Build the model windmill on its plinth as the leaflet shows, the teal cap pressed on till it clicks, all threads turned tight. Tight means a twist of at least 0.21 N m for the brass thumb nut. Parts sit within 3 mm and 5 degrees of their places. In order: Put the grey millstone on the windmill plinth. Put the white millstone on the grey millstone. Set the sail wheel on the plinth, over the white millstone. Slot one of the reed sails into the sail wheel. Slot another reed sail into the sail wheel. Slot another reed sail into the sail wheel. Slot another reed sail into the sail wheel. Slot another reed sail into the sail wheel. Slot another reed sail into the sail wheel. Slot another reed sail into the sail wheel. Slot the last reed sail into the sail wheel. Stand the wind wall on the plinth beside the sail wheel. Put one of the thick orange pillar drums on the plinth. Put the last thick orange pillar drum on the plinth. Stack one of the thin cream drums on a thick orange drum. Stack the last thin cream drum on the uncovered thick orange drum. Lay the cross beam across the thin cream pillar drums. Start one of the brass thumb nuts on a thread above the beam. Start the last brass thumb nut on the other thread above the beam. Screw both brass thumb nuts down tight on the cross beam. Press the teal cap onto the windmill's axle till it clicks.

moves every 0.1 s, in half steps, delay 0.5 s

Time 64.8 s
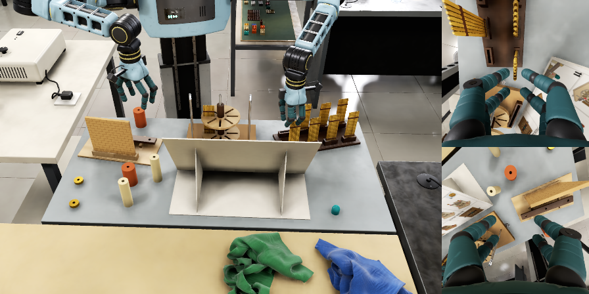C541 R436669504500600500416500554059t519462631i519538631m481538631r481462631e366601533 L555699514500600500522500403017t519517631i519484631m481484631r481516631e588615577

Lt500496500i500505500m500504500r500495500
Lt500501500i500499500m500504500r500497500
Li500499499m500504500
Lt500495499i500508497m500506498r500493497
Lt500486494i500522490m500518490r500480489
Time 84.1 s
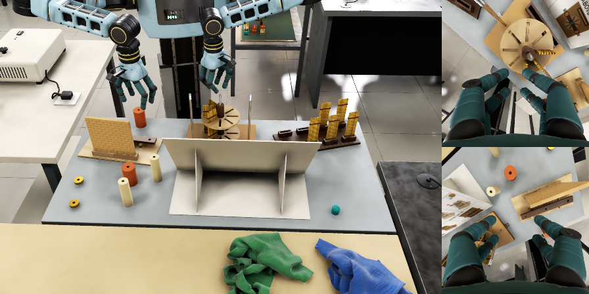C541 R436669503501600500416500554059t519462631i519538631m481538631r481462631e366601533 L498676535504600503426505432019t519518631i519482631m481483631r481517631e564603552

L649542469496424499500e539532581
L648550464496422499500e525532560
L645558460496426497500
L637564458496432497500
L627564458496442497500
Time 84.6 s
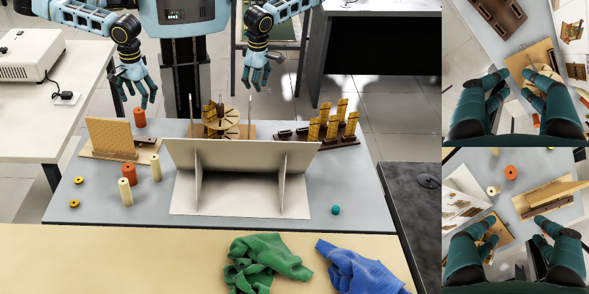C541 R436669504501600500416500554059t519462631i519538631m481538631r481462631e366601533 L534677530501600503459503409019t519518631i519483631m481483631r481518631e588608580

L600554467496458497500
L572542476496474497500
L539528487496486497500
L517518495
hold
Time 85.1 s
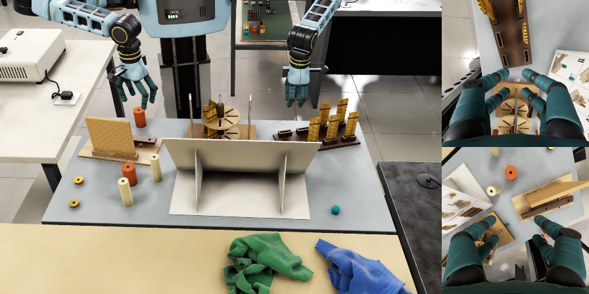C541 R436669504500600500416500554059t519462631i519538631m481538631r481462631e366601533 L561687522499600502506502400019t519518631i519483631m481483631r481518631e592613589

hold
hold
hold
hold
hold
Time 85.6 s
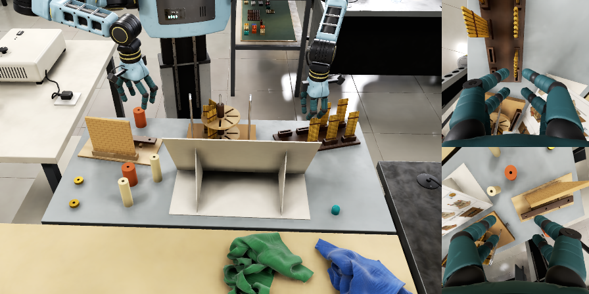C541 R436669504500600500416500554059t519462631i519538631m481538631r481462631e366601533 L573695518499600500522500402019t519518631i519483631m481483631r481518631e592616589

hold
L498498502
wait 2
L496516501t500496500i500505500m500504500r500496500
L494532501500498498500
L496540501t500496500i500505500
L498538502t500496500i500505500m500504500r500496500
L500526502t500496500i500505500m500504500r500496500
Lt500496500i500505500r500496500
Lt500496500i500505500m500504500r500496500
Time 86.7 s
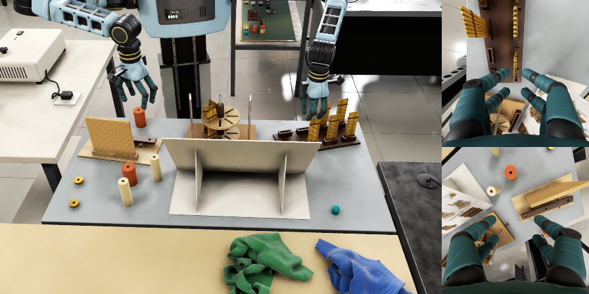C541 R436669504500600500416500554059t519462631i519538631m481538631r481462631e366601533 L573696518500600500522500402017t519517631i519483631m481484631r481517631e592616588

Lt500501500i500500499m500504500r500496500
Li500500499m500504500r500496500
Lm500504501r500496501
Lm500502500r500498500
L498498502t500491496i500513494m500511494r500489494
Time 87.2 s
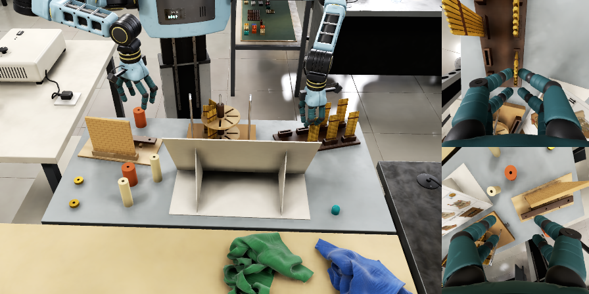C541 R436669504500600500416500554059t519462631i519538631m481538631r481462631e366601533 L572703518500600500523500403003t519511631i519491631m481490631r481511631e591618586

Lt500483492i500525486m500523485r500476485
Lt500478488i500532479m500531478r500469478
hold
Li500530480m500529479r500471479
L500488502
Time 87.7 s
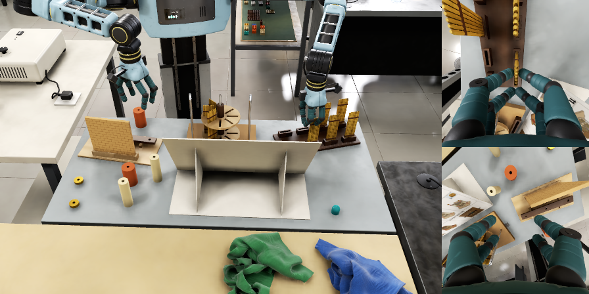C541 R436669503500600500416500554059t519462631i519538631m481538631r481462631e366601533 L572703518500600500523500403005t519512631i519491631m481493632r481507632e591618586

L500470502
L492440500500494500500e501480506
L482412496500484500500e501472506
L460396488500470500500e494466489
L433394478502456500500
L406402471502446500500
